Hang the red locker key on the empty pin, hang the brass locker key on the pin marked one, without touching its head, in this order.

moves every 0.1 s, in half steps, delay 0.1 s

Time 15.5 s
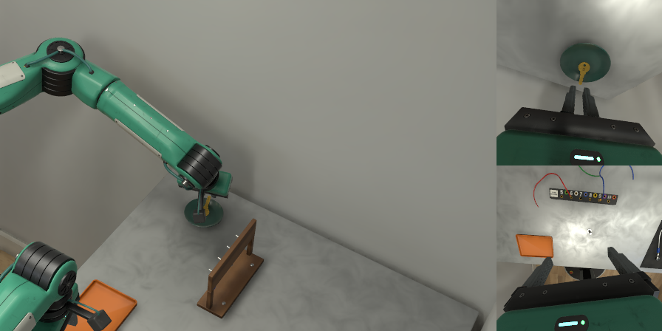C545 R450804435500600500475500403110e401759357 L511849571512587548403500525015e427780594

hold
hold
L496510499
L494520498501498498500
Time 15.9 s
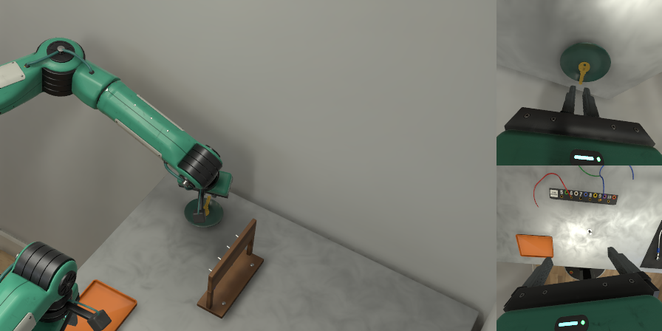C545 R450804435500600500475500403110e401759357 L512849571512587548403500525015e427780594

L496522499
L496518499
L496514499e508502492
L499510498
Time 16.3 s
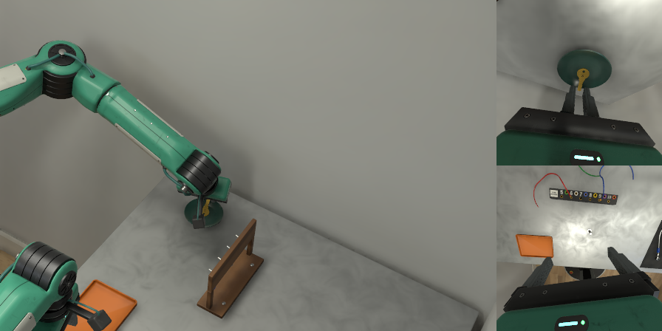C545 R450804435500600500475500403110e401759357 L511853571512587548403501524015e427782593

L499504498
hold
hold
L498498499500498500485
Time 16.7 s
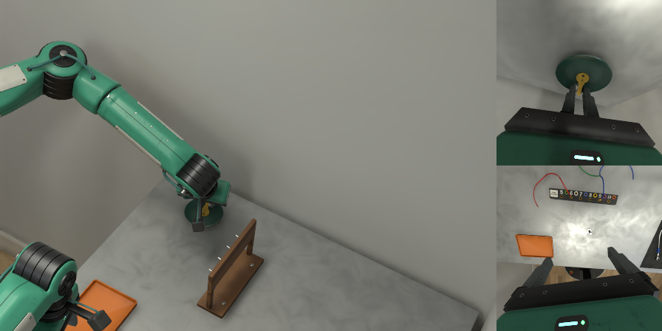C545 R450804435500600500475500403110e401759357 L511855570512587548403501524015e428782593

hold
hold
hold
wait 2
L498482499
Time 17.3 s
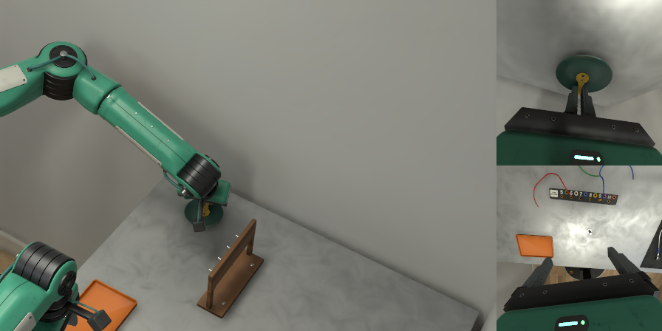C545 R450804435500600500475500403110e401759357 L511855571512587548403500523007e428782593

L496466499
L497448497501500498500
L497442495497498495500
L499454489490492485500
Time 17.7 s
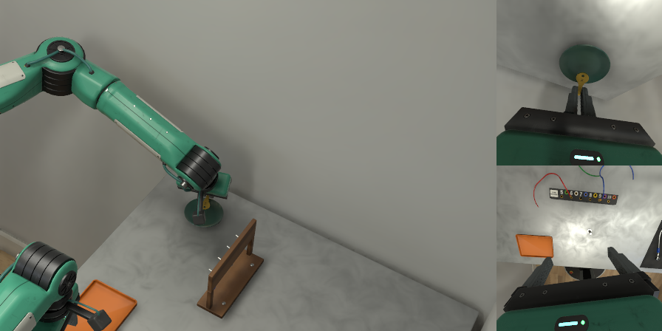C545 R450804435500600500475500403110e401759357 L511848570513587548403502523007e427780594

L499474481482486474500
L501488475476482466500
L502496471471480463500
L502498471468480464500
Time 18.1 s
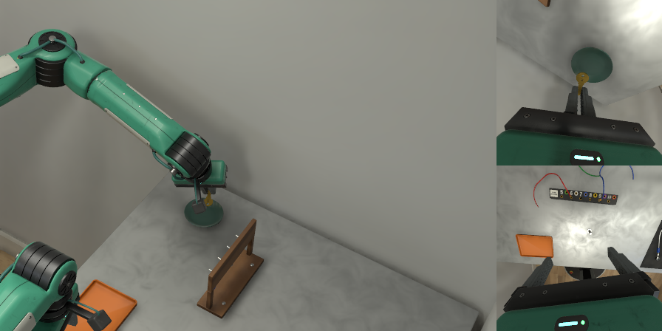C545 R450804435500600500475500403110e401759357 L512843565528589535404527508007e421780601

L502496469466480466500
L502496469464480467500
L502496471463480469500
L502496471461480470500
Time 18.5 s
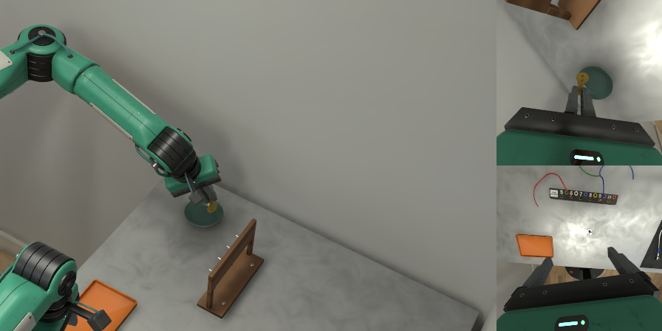C545 R450804435500600500475500403110e401759357 L513843559546587517414548483007e414782607

L500496471460482472500
L500494471458482474500
L500494471457482476500
L500494469455484477500
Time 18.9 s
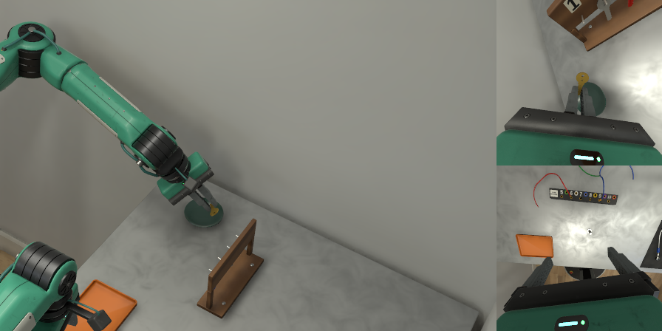C545 R450804435500600500475500403110e401759357 L513842553561579498429554455007e407785612

L500494469454486479500
L500492471453488483500
L498492470452488485500
L498492470450488486500
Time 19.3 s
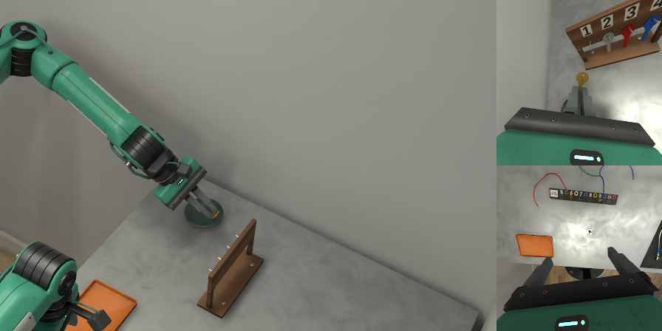C545 R450804435500600500475500403110e401759357 L513841547570569481440544434007e403787615

L498492470449490488500
L498490470449492488500
L498492470451494490500
L502496471457496492500
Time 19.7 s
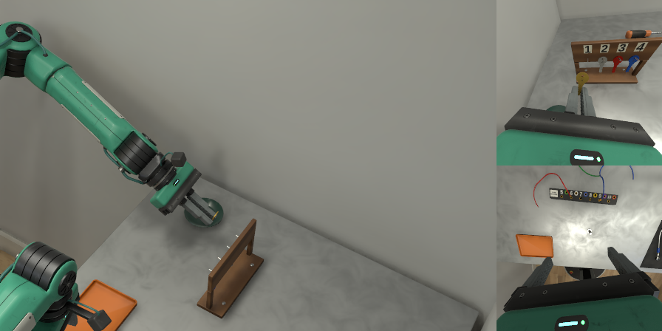C545 R450804435500600500475500403110e401759357 L513840541578552464448520417007e399790617

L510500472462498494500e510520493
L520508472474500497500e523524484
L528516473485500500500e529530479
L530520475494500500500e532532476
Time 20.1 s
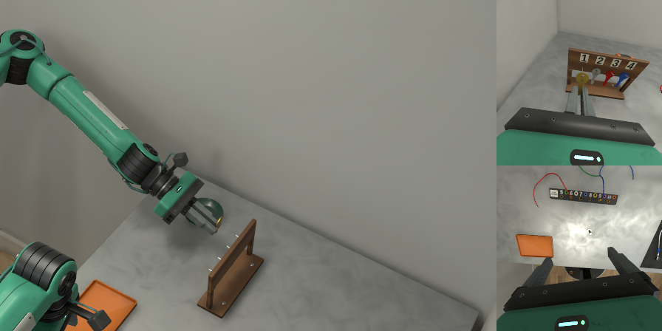C545 R450804435500600500475500403110e401759357 L517841535579540453449501414007e400794616

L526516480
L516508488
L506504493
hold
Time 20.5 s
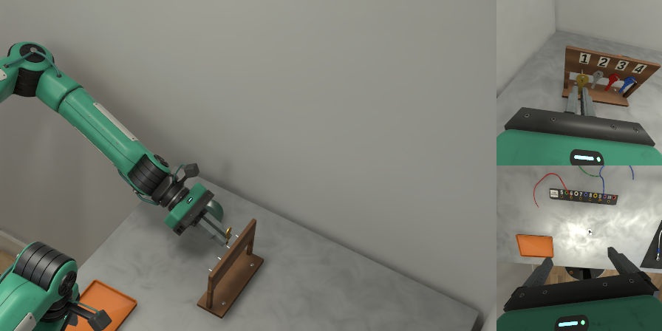C545 R451804435500600500475500403110e401759357 L522845532579539453449499414007e405799612

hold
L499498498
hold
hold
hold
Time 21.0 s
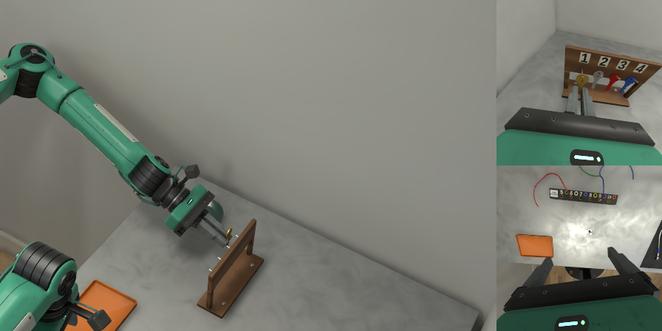C545 R450804435500600500475500403110e401759357 L522845532579539453449499414007e405799612

L505498495
L515498492
L513500491
L506500493
L504500495
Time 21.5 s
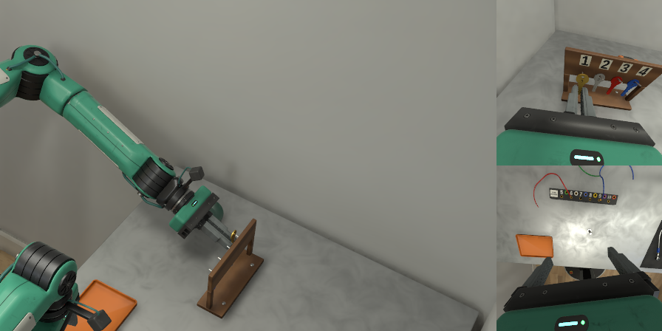C545 R450804435500600500475500403110e401759357 L525846530579539453449499414007e408800610

L502500494
L502502494
L504502495
L504502495
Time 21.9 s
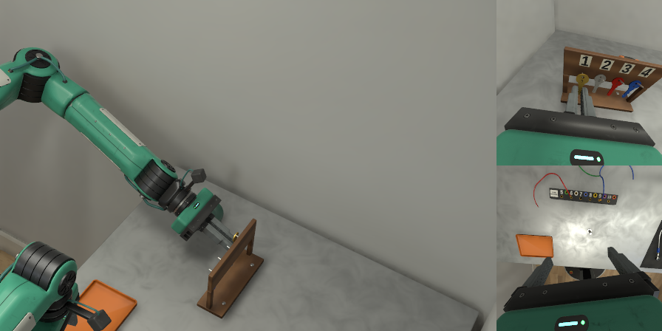C545 R450804435500600500475500403110e401759357 L526846530579539453449499414007e409801609

L505500495
L504500495
L502500494
hold
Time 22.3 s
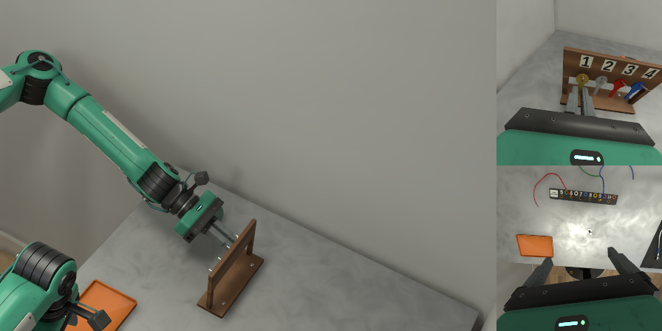C545 R450804435500600500475500403110e401759357 L527847529579539453449499414007e410801608

L499498498
hold
hold
L501498498
L504500495
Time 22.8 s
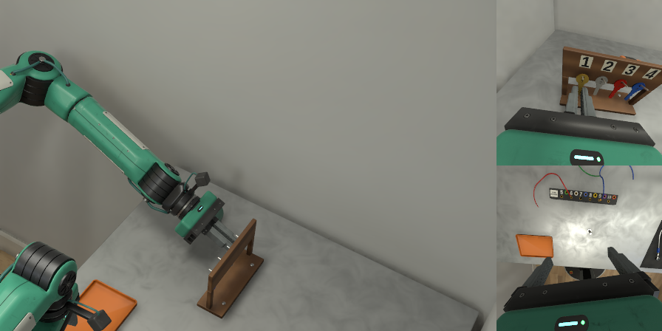C545 R450804435500600500475500403110e401759357 L528847529579539453449499414007e410801608

L504500495
L501498496500500500511
hold
hold
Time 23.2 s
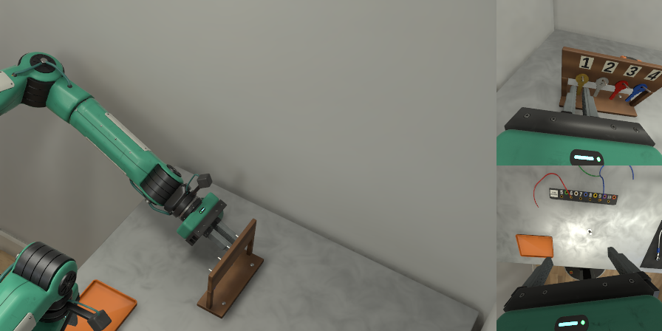C545 R450804435500600500475500403110e401759357 L529848528579539453449499414018e411801607

hold
hold
L499498498
hold
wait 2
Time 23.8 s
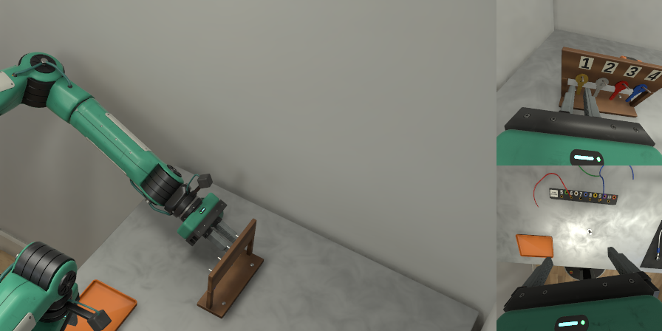C545 R450804435500600500475500403110e401759357 L529848528579539453449499414018e411801607

L481492509
L464486519500500500514
L444474528
L434464536501500498520
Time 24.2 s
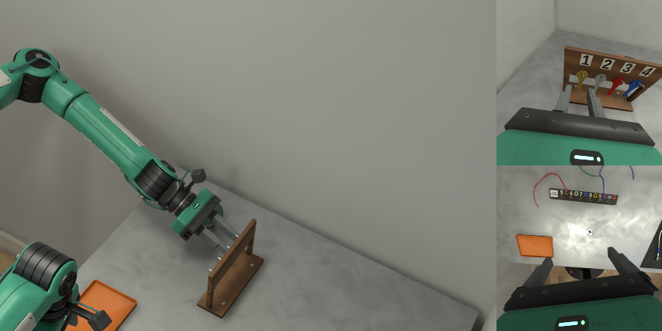C545 R450804436500600500475500403110e401759357 L522845532579539453449499414032e405800612

L429456538
L430454535500500500508
L444462528
L462472518
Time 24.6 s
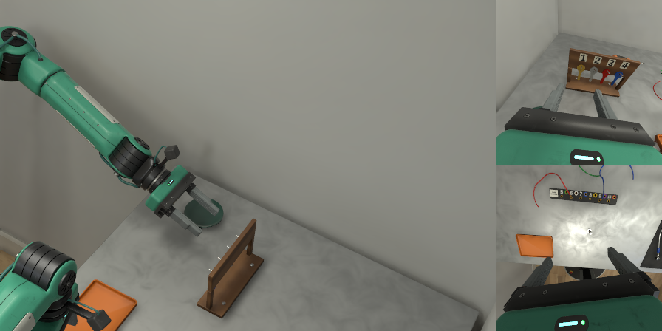C545 R450804435500600500475500403110e401759357 L509836540580539453450500414060e392793620

L479486507
hold
L498498499
hold
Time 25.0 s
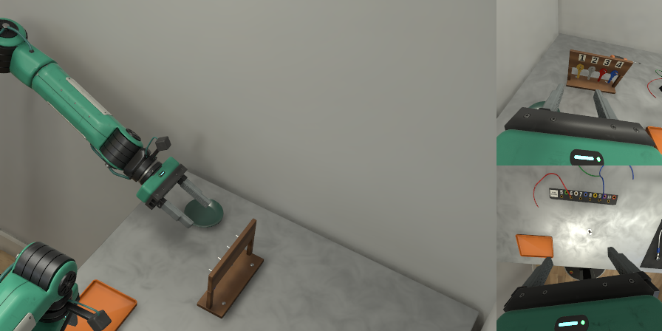C545 R451804435500600500475500403110e401759357 L506835541579539453449499414060e390791622

hold
hold
hold
hold
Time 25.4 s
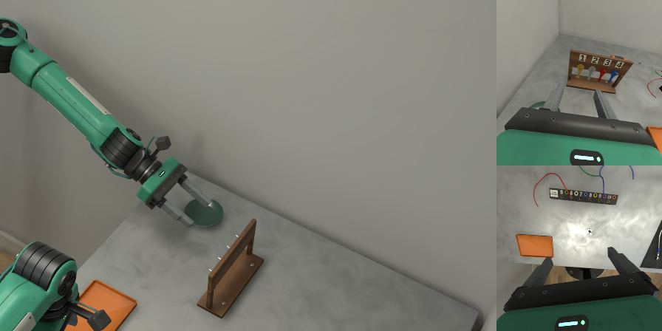C545 R450804435500600500475500403110e401759357 L506835541579539453449499414060e390791622

hold
hold
hold
hold
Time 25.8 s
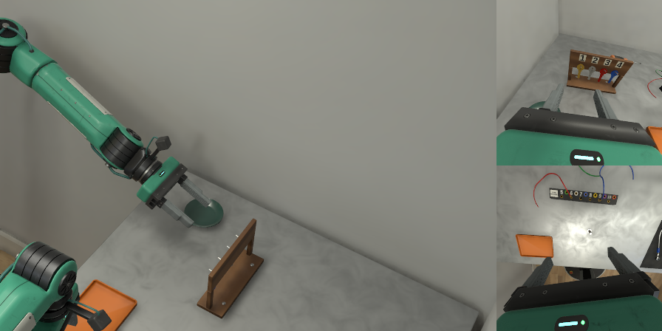C545 R450804435500600500475500403110e401759357 L506835541579539453449499414060e390791622

done
